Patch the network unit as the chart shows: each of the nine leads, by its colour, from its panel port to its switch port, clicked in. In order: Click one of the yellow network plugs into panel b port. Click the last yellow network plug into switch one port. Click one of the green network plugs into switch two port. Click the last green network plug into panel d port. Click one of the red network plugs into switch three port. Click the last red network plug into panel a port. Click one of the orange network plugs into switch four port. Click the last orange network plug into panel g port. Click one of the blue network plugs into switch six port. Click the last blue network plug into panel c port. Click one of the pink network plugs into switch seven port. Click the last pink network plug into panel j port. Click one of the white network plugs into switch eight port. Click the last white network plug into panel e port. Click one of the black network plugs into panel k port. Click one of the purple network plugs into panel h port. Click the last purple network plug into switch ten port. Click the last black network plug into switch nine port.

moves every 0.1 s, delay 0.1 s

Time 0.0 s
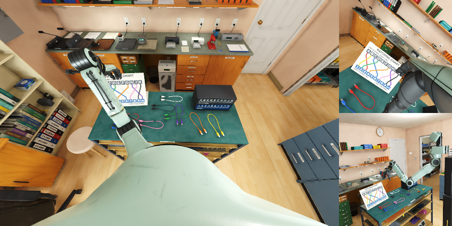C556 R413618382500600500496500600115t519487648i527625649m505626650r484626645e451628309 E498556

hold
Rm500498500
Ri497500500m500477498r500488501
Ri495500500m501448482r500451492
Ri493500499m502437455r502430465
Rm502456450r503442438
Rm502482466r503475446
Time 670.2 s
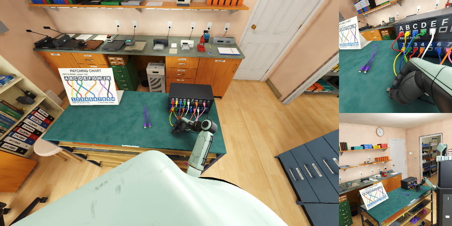C552 R509681354431569478490521597006t520538649i521574650m508553590r486548580e521664262 E559552

R500502500509500501500
R500502497508500501500
R500501496505500500500
R500501496504500500500t499500500
R500501495504500501500
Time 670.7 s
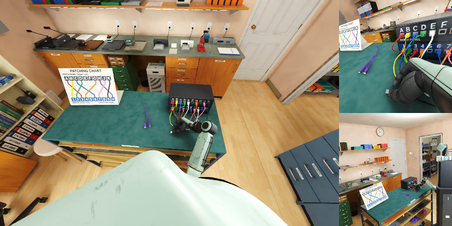C552 R509681354431570484490512599006t520539649i521574650m508553590r486548580e520665259 E559552

R500501495504501501500
R500502495505501500500
R500502497503500500500
Rt498499500
hold
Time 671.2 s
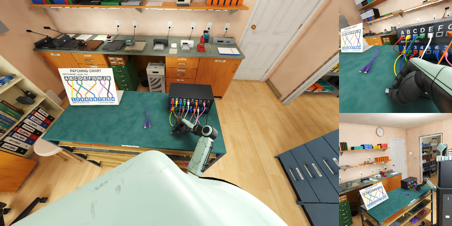C552 R509682352430571490491505599005t520539649i521574650m508553590r486548580e518666254 E559552

hold
hold
hold
R501502499499500500500t498501500
R501503498497500500500t498501499
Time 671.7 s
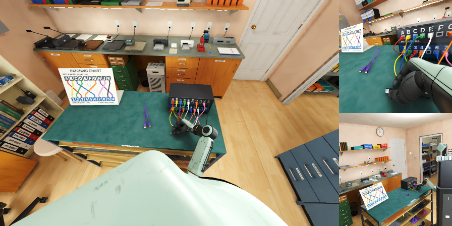C552 R509682352430571490490505599007t520538649i521574650m508553590r486548580e518666254 E559552

R501503498496500500500
R501502499496500500500
R500501498t501500500
R500501497
hold
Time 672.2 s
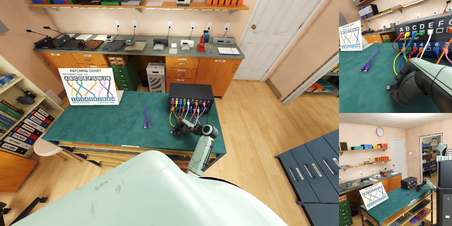C552 R510683351430570486491511599006t518539648i521574651m508553590r486548580e519665255 E559552

Ri499500499
hold
hold
hold
R500501500
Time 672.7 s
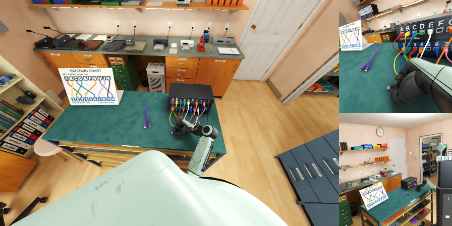C552 R510683350430570486490510599005t519539648i521573649m508553590r486548580e519666255 E559552

R501502501i499501501
hold
hold
hold
Ri500500501
Rt500503500i500496500
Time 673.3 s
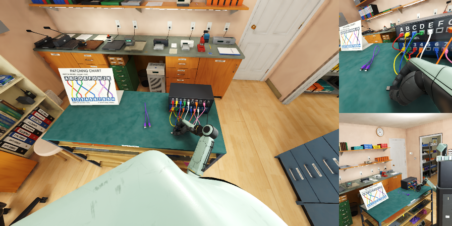C552 R510683351430570486490510599005t519539648i521572650m508553590r486548580e519665255 E559552

Ri500495500
Rt500504501i500494500
Rt501503500i501496499m500500499r500500499
Rt501510498i502490497m500500497r500500497
R499503499t502516495i503484494m500499496r500500496
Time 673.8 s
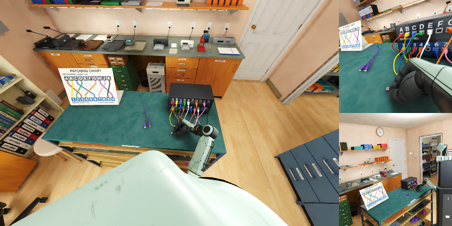C552 R510683351430570486490510599002t519540649i521569651m508553590r486548580e519665255 E559552

Ri502484495m500500496
Rm500500496r500500497
Rm500500496r500500497
Rm500500496r500500497
Rm500500496r500501497
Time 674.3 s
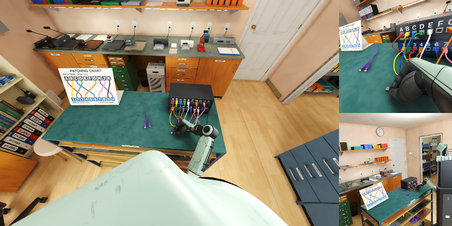C552 R510683351430570486490510599000t520541649i522568651m508553583r486549574e519665255 E559552

Rm500500496r500501497
hold
R500500499m500501497r500501497
R500498499
R499495500
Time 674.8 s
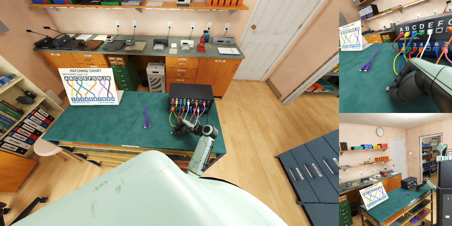C552 R510683351430570486490510599001t520541649i522568651m508553578r486550570e519665255 E559552

R499491500t501511497i502488496m500500499r500502498
R500488500t500508498i501492497r500501499
R500485500t501508498m500500501r500500501
R500484500
R500485500m500500502
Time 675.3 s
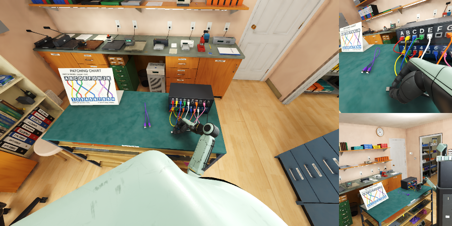C552 R510677351430570486491511599002t519540649i522568651m508554576r486551568e519665256 E559552

R501491500
hold
hold
hold
R503499499500503500500
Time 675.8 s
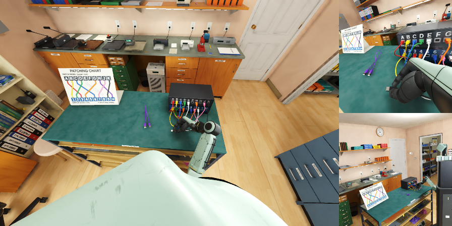C552 R510673350430570486490511599002t519540649i522568651m508554578r486551569e520665258 E559552

R506498498500506500500
R510497496500509500500
R512497494500511500500
R514496493500513500500
R515496494499514500500
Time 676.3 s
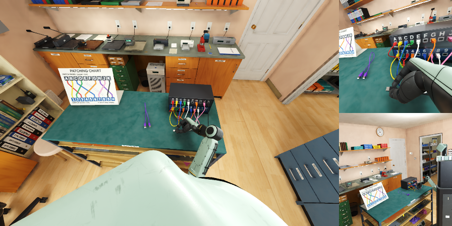C552 R515672349429570497506511599002t519540649i522568651m508554578r486551569e518666253 E559552

R515496494499515500500t501509498i501491498r500500501
R515496494500515500500t501508498
R515496493500515500500t501509498
R515496493499515500500t502511497i502490496m500500499r500500499
R515496494499514500500t502512497i502488496
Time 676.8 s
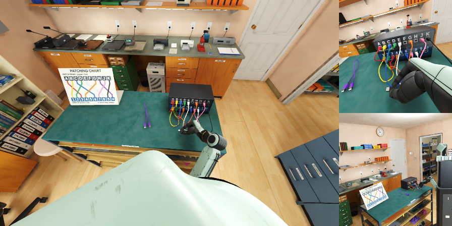C552 R524670346430570517534512593002t518540649i522568651m508554578r486551570e514667244 E559552

R514497494500514500500t502514496i502488496m500500498r500501498
R514497494500515500500t502510498i501492498
R514496494500515500500t502511497i501491497
R515496495500515500500t502509497i501491497r500499500
R515497496499515499500t502508498i501492498m500500501r500499501
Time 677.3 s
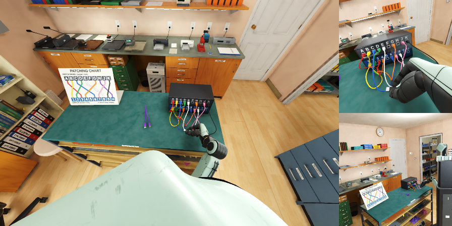C552 R532667344438570536559512580001t518540649i522567651m508554576r486552568e508667236 E559552

R515498499499514499500t502510497i501491497
R515499501500514500500t503512497i502489497
R515500502500515500500t502510497i501491497m500500499r500501499
R515500503500515500500t503512497i502490497
R515499503500515499500t501505499
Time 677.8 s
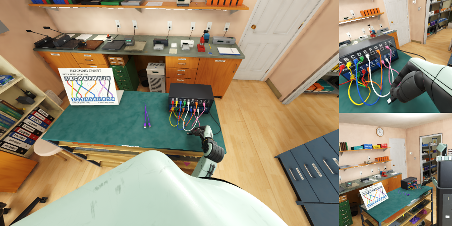C552 R542667344450570551579513560000t520546648i523561649m508554577r486552568e506667232 E559552

R515499503500515499500t500505499i501495498
R515500503500515500500t499499501i499500501m500499513r500496512
R515500503500515500500t499502501
R516500504500516499500t500503500
R515500504500515500500i500499500m500500503
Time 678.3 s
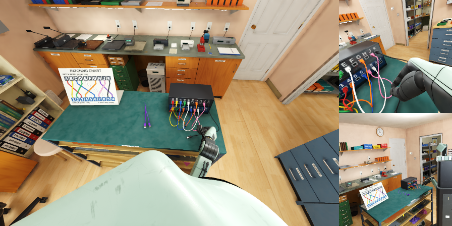C552 R551666347467570563593512535000t519546649i522562650m508553588r486548578e506667231 E559552

R514500503500514500500t501505499i501496499m500500499r500501500
R509500502500509499500t501505499m500500497r500501497
Rm500500496
R500500500500500500500m500500496r500500496
Rt500504499
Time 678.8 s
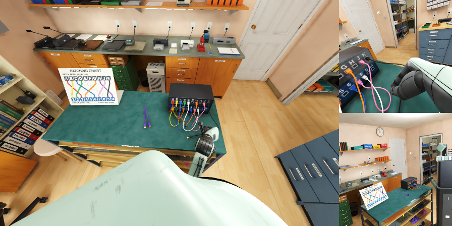C552 R556666348478570568597512519000t519547649i523562650m508553586r486549577e507667232 E559552

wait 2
Rt500503499i500497499
Rm500500501r500500501
Ri500498500
Rm500500502
Rt501504498i501497499m500500501r500500501
R500500500500499500500i501497499
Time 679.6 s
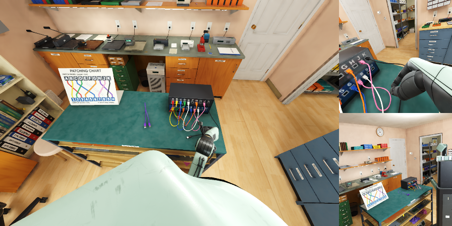C552 R556666348478570568597512519000t519547649i522563650m508553585r486549575e507667232 E559552

R500500500500497500500t501499499i500502500m500500501r500500501
R500500500501494500500t500493500i499509500m500500503r500500503
R500501499501491499500t500490500i498515501m500500504r500500504
R499502499501488499500i499510500
R498502500501485500500i499505500
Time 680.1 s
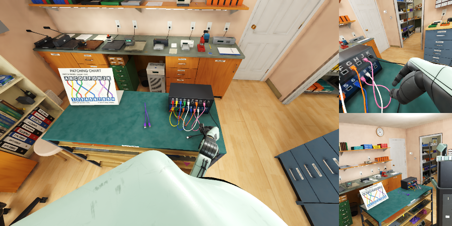C552 R556667348471570565595511530004t519540648i521574651m508553589r486549579e507667232 E559552

R499501500501483500500
R499501499501483499500
R499502499501483499500
R498502500501482499500t500500501
R498502500501482499500
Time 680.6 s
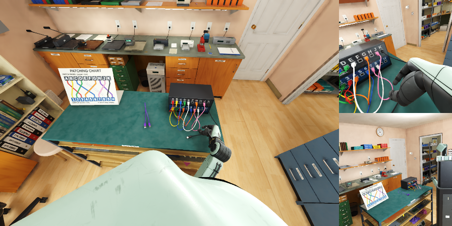C552 R554668347452569554580509559008t519537648i521576650m508553590r486549580e508667237 E559552

R499501500502482500500
R499501500502483500500
R498501501501483499500
R498502501501482499500
R498503500501482500500
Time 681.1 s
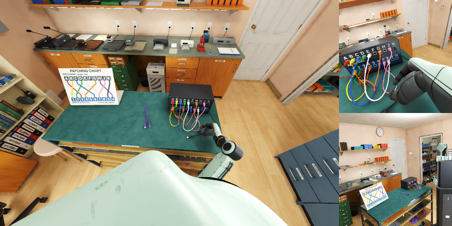C552 R552669347438569537556506583008t519537649i521576650m508553590r486549580e516667244 E559552

R498504500501482500500
R498504501501482499500
R497503501501483499500
R497503501501483499500
R497503501501482499500
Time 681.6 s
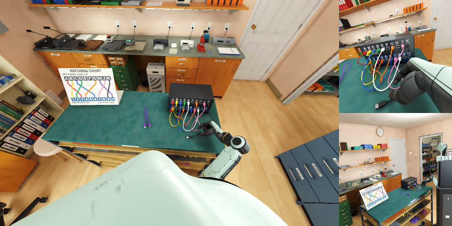C552 R550671346429569515524503597008t519537649i521576650m508553590r486549580e526665253 E559552

R497503500501482499500
R497504500501483499500
R497504501501483500500
R497503501501484499500
R497503501501486499500
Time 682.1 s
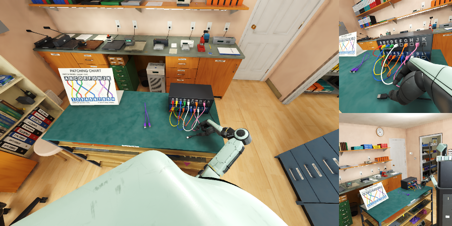C552 R548673345429570493491501600008t519537649i521576650m508553590r486549580e535661262 E559552

R497502501500489499500
R498501500500492500500
R499501500501494500500
hold
hold
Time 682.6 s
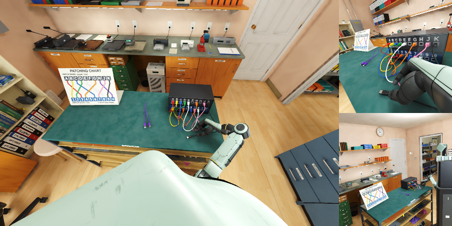C552 R547674345432571482474500596008t519537649i521576650m508553590r486549580e539658268 E559552

R494503498499501499500
R487508495498502499500
R482512494498502500500
R481515494499502500500
R485516495
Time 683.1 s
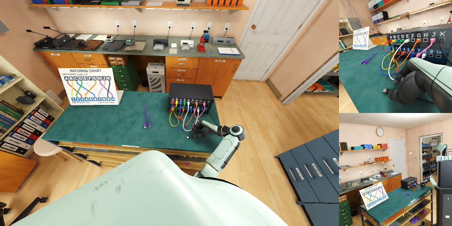C552 R541678343432571482476502597008t519537649i521576650m508553590r486549580e535660265 E559552

R491514498
R497508499
hold
R500500500
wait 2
R500501500499500500500
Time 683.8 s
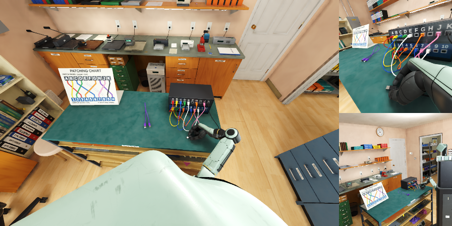C552 R538683342432571482477502597008t520537649i521576650m508553590r486549580e531662262 E559552

Rt499501500
R500501500t499501499
hold
Ri500500499
Ri499499500
Ri500498500
Rt499503500i500496500
Rt500503501i501494500
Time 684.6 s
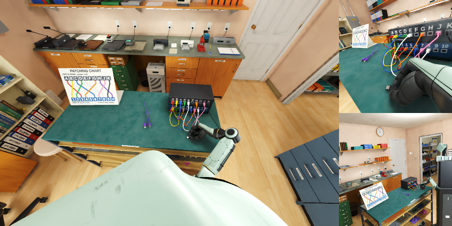C552 R538683342432571481477503597006t519538648i521575650m508553590r486549580e531662262 E559552

hold
hold
Rt500504498i501496498m500500499r500500499
Rt500508497i501491497m500500496r500500496
Rt500512496i501488496
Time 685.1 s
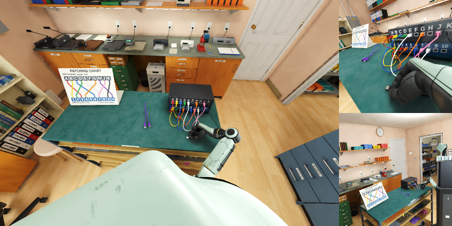C552 R538683342432571481477503597002t520540649i522570650m508553589r486549580e531662262 E559552

Rt500508498i501493498m500500496r500500496
Rt500507498i501494498m500500496r500500497
Rt500505499i501496499m500500496r500500497
Rm500500496r500501497
Rm500500496r500501497
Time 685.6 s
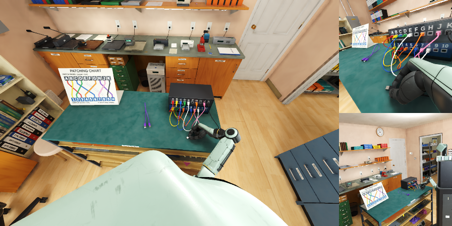C552 R538683342432571481477503597001t520541648i522570650m508553583r486549574e531662262 E559552

Rt500506498i501493498m500500496r500501497
Rt500508497i501491497r500501497
R500497500500503500500t499504499i500496499m500501498
R502493500500506500500r500501499
R503490500500509500500t500505499m500500501
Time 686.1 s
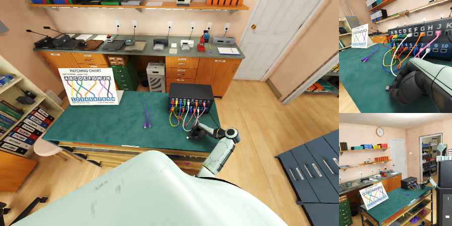C552 R538682342431571482478503598002t520541648i522569650m508553578r486551569e531662261 E559552

R503488501500510500500t501506498i501494498r500500501
R503487501500511500500
R504487501500512500500t501506499
R504489501500512500500t501507499
R504492500500512500500t501506499
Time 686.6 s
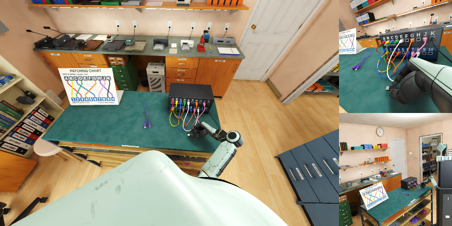C552 R540676343430571496498503600002t519541648i522569650m508553578r486551570e528664256 E559552

R505494500501512500500
R504495500501512500500
R504495500500512501500
R504496500500511501500
R505496501500512500500
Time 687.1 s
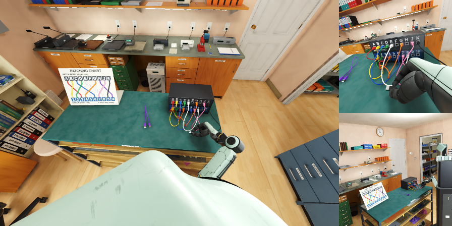C552 R542672344430570513521503598001t519541649i522570650m508553578r486551570e522666250 E559552

R505495501500512500500
R504495500500512500500
R503496500500512500500
R504495501500512500500
R504495501500512500500
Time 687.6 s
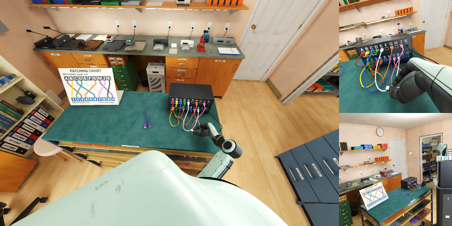C552 R545670345435570529543503590001t519541649i522570650m508553578r486551570e516667245 E559552

R504495500500512499500
R504496500500511499500
R504495501500511500500
R504496501500512500500
R505497502500512500500
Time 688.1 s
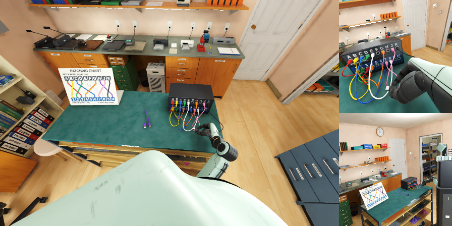C552 R548667346443571542562503578001t519541649i522570650m508553578r486551570e512667240 E559552

R505497503501512500500t502506499
R506499503500512500500
R507500504500512500500t502507498
R507500504500512500500t502506498i501495499
R507500504500512500500
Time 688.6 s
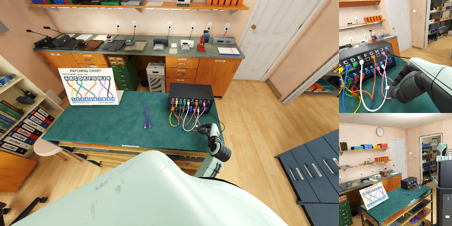C552 R552666348454571554578503562001t520541649i522570650m508553578r486551570e508667236 E559552

R507499504500512499500
R507499505500512499500
R507500505500512500500
R507500505500512500500
R507499505501512500500
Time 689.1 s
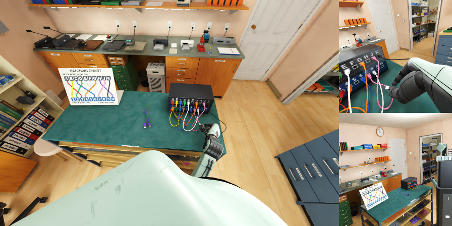C552 R556666351468571563591503542001t521542648i522570651m508553578r486551570e508667235 E559552

R507499504501512500500
R506500504500512500500
R506500505500512500500
R507500506500512500500t500505499
R507501507499512500500
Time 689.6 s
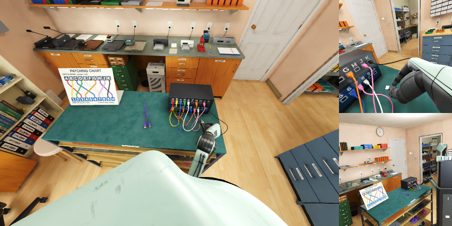C552 R561665354483570569598503520001t521542648i522570651m508553578r486551570e509667236 E559552

R508502514499512500500
R508503522500511500500t500506498i500493498
R508504529500510500500
R508504532500509500500i501494498
R507504532500508499500
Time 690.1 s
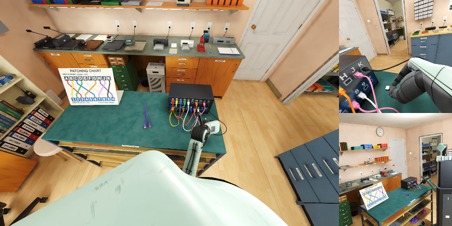C552 R566667364498570571600504499001t520541648i521570651m508553578r486551570e513667247 E559552

R507504530500508499500t500508498i501491497m500500499r500500499
R505503524500507500500t500509498i501490497
R504502517500505500500t501510497i502489496m500500498r500501498
R502501509t501509497i502491497
Rt501506498i501494498
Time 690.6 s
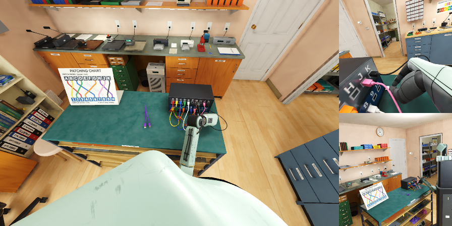C552 R570669378508570571599503485001t519541649i522569650m508553577r486551569e516664262 E559552

Rm500500501r500499501
hold
Rr500499502
hold
R500501500
hold
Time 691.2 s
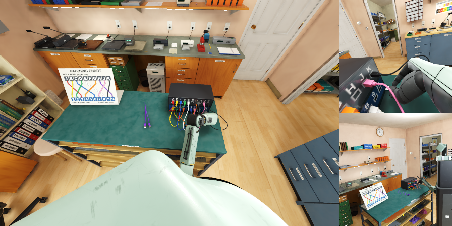C552 R570669379509570571599503485001t519541648i522569650m508553578r486550570e516664263 E559552

hold
hold
R500503506499503501500
R500506511499505501500
R500505513i501493498m500500501
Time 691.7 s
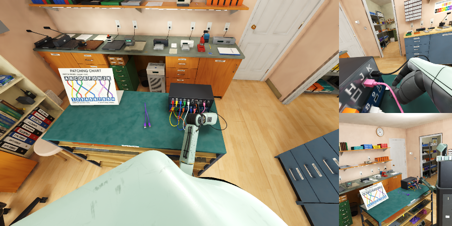C552 R570670381510571570598504482001t519541648i522569650m508553578r486550570e516664265 E559552

R500503512500502500500i501494499
hold
R500499502i501494498
hold
hold
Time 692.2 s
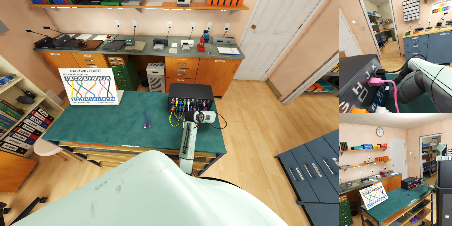C552 R570671385512571570598504479001t519541648i522569650m508553578r486550570e516662269 E559552

hold
hold
hold
R500500501499501500500
R501500502499502500500
R501500503
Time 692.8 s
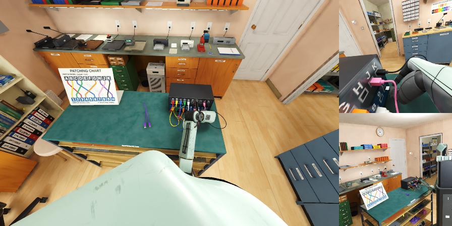C552 R570671385513571569598503478001t519541648i522569650m508553578r486550570e516662269 E559552

R500501503500500500500
hold
hold
hold
R500499500
